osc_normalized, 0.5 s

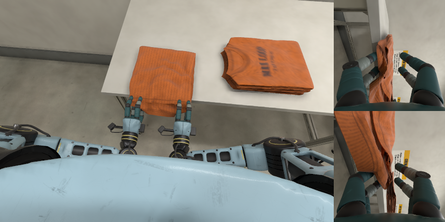R 393 -34 823, 100 0 -2, 2 0 100, 25, tips 19 -21 131, 19 19 131, -19 19 131, -19 -19 131. L 386 160 822, 100 0 -2, 2 0 100, 42, tips 18 29 131, 19 -29 131, -19 -29 131, -19 29 131. Base. Head 6 66. Camera 111 7 1390, 40 4 -91, 10 -99 0

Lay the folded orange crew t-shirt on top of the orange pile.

[0.003, -0.001, 0.024, 0.000, 0.000, 0.000, 0.02, 0.000, -0.048, 0.001, 0.000, 0.055, -0.002, 0.000, 0.050, -0.002, 0.000, -0.056, 0.001, 0.004, 0.002, 0.008, 0.000, 0.000, 0.000, 0.21, 0.000, 0.000, 0.000, 0.000, 0.000, 0.000, 0.000, 0.000, 0.000, 0.000, 0.000, 0.000, 0.000, 0.000, 0.000, 0.000, 0.000]
